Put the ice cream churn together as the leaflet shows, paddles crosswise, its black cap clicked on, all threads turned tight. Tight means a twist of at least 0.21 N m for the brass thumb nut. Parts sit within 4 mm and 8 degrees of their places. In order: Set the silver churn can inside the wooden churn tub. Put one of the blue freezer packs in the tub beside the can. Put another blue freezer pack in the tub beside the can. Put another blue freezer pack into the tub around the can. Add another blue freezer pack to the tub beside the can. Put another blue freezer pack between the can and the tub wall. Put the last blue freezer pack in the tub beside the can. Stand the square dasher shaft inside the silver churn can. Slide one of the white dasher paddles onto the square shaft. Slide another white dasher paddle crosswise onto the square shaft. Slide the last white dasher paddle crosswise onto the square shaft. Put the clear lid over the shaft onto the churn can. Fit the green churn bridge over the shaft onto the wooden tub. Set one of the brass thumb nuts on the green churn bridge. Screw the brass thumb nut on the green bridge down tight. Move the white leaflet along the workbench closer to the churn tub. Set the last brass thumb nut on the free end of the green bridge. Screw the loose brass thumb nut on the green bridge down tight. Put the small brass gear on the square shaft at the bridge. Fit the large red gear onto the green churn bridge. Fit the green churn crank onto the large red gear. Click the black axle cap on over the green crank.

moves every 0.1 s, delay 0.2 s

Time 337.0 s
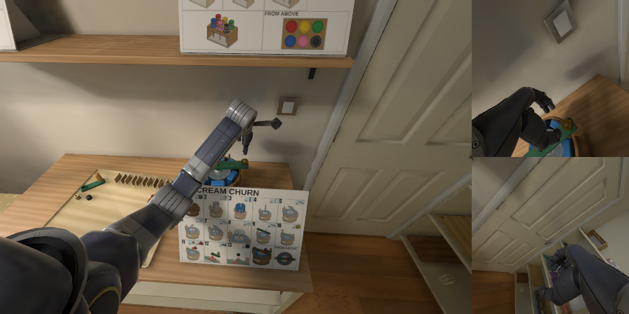C543 R619579280539591516552464577040t515519625i521575626m504574625r488574622l473577610e617584192 L510618389500600500492500400040t515481624i524426625m506426625r490460566l479461559e458606316

B500501500
B498507500
B495519500
B492533500
B490545501
B488553501
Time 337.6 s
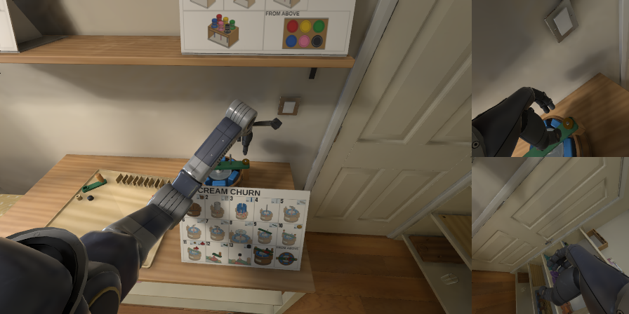C543 R618580280538591516553464577040t515519625i521575626m504574625r488574622l473577610e614584192 L509619389499600500492500400040t515481624i524426625m506426625r490460566l479461559e455606316

B487557501
B487557500
B488553500
L504499498 B489545500
B492535500
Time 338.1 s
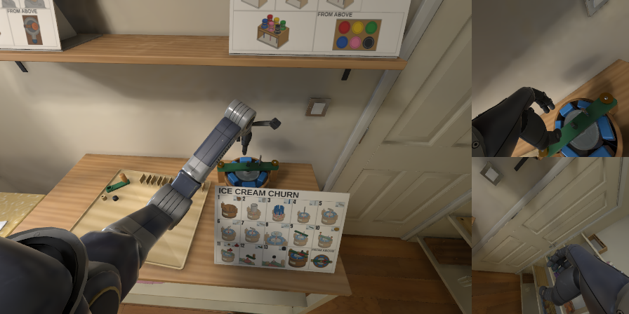C543 R619579280539591516552464577040t515519625i521575626m504574625r488574622l473577610e618584192 L510619389500600500492500400040t515481624i524426625m506426625r490460566l479461559e459607316

B495524500
B498511501
hold
hold
hold
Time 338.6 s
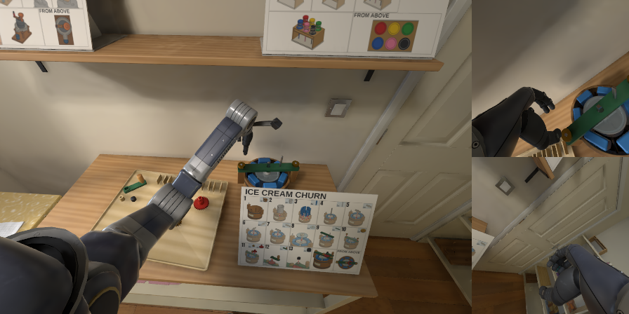C543 R619579280539591516552464577040t515519625i521575626m504574625r488574622l473577610e619584192 L511619389500600500492500400040t515481624i524426625m506426625r490460566l479461559e460606316

hold
hold
hold
hold
hold
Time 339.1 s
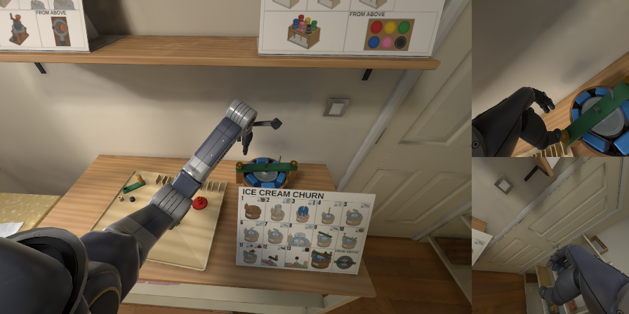C543 R619580280538591516553464577040t515519625i521575626m504574625r488574622l473577610e616584192 L510619389499600500492500400040t515481624i524426625m506426625r490460566l479461559e458606316

hold
L494501495500501500500
L486505491500502500500t500504500i500496500m500496500
L475513485500503500500
L466520480500504500500
